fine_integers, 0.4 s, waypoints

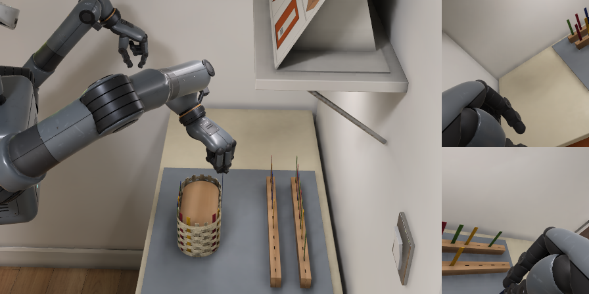R 556 -58 238, 9 -2 -100, 65 -76 7, 0, tips 16 40 123, 24 50 125, 6 45 64, -13 42 57. L 384 469 281, 0 0 -100, -100 0 0, 5, tips 17 -32 124, 25 -61 125, 6 -44 75, -13 -40 67. Base. Camera 332 -1339 1134, 14 83 -54, 99 -17 0
55620,-5810,23842,28981,10768,1136,0,1613,4033,12338,2375,5028,12485,560,4476,6400,-1348,4203,5690,38438,46943,28077,22210,-22213,0,459,1698,-3152,12379,2481,-6147,12482,560,-4374,7506,-1311,-4030,6664,0,0,0

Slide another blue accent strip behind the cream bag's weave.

55117,-5699,22432,29003,10746,1022,0,1964,5046,12020,2273,4011,12077,560,4485,6400,-1324,4124,5734,38424,46941,28081,22206,-22217,7,431,1712,-3169,12399,2522,-6164,12489,560,-4376,7518,-1316,-4031,6643,-2,0,-4
